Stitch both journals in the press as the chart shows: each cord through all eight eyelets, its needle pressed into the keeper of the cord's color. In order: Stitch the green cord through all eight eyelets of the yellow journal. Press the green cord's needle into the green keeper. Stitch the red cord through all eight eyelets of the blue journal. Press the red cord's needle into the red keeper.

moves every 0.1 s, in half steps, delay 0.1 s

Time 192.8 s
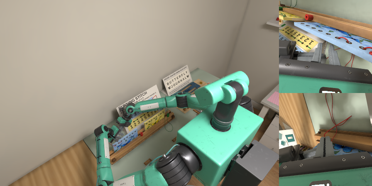C541 R442785465452579461562561548003e561727486 L450785458548579538439562450018e444745346

L488472486
R505496496501498502500 L478452474
R506496492 L479440460
R517496483501498502500 L508458445498500501500
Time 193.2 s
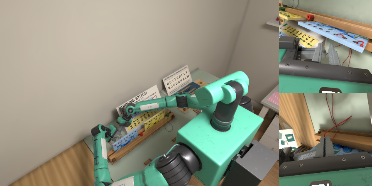C541 R442785465452579461562562549003e561727486 L445778453548579538439562450018e442743343

R526496475 L540486442
R531498471 L553518467500500500500
R528498471 L548538498
R523498478 L539546514
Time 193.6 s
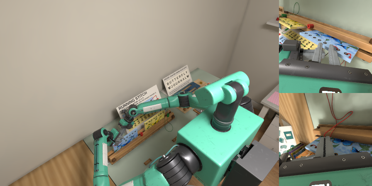C541 R447784459452579462561561550003e565728489 L453777444547579539439561450018e442741332

R518498482 L527540519
R512498487 L519524513
R508498491 L511512504
L506504500
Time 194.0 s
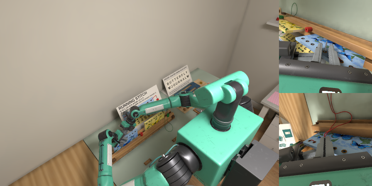C541 R449785456452579461561562550003e567729490 L458785448548579538439561450018e445746334

hold
hold
L503498500500500500482
hold
hold
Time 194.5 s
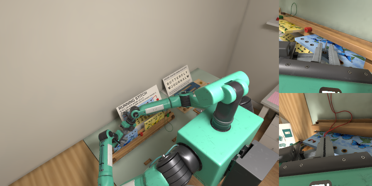C541 R449785455452579461561562550003e568729490 L458785448548579538439561450018e445746334

hold
hold
hold
R503496500500500500515
hold
